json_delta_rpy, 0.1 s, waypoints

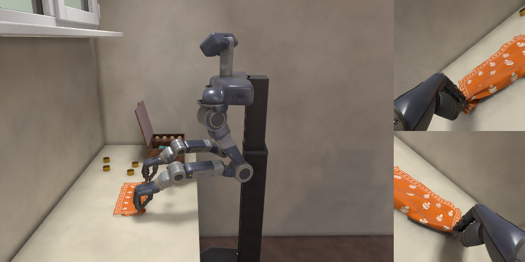R 428 12 839, 27 4 -96, 95 13 27, 0, tips 15 36 125, 22 49 125, 5 50 127, -13 47 121, -28 49 110. L 390 278 838, 27 4 -96, -95 -13 -28, 0, tips 16 -35 123, 21 -48 125, 4 -44 124, -12 -47 122, -28 -49 109. Base. Camera 14 1421 1542, 10 -95 -29, -99 -11 0

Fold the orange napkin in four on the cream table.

{"right": {"position": {"x": -10.4, "y": -1.3, "z": -3.2}, "thumb": {"thumb_x": 5.7, "thumb_y": 44.6, "thumb_z": -24.9}, "index": {"index_x": -3.0, "index_y": -22.8, "index_z": -12.0}, "middle": {"middle_x": 0.4, "middle_y": -15.0, "middle_z": -8.3}, "ring": {"ring_x": 0.0, "ring_y": -0.1, "ring_z": 0.0}, "little": {"little_x": 0.4, "little_y": 0.8, "little_z": 0.0}}, "left": {"position": {"x": -12.9, "y": -1.5, "z": -3.1}, "rotation": {"roll": 0.1, "pitch": -1.4, "yaw": 0.0}, "thumb": {"thumb_x": 3.7, "thumb_y": -34.2, "thumb_z": -17.1}, "index": {"index_x": -3.3, "index_y": 22.2, "index_z": -11.9}, "middle": {"middle_x": 1.1, "middle_y": 7.9, "middle_z": -4.9}, "ring": {"ring_x": 0.0, "ring_y": 0.1, "ring_z": 0.0}, "little": {"little_x": 0.1, "little_y": -0.5, "little_z": 0.0}}, "base": {"forward": -0.8, "left": -0.1, "turn_left": 0.0}}
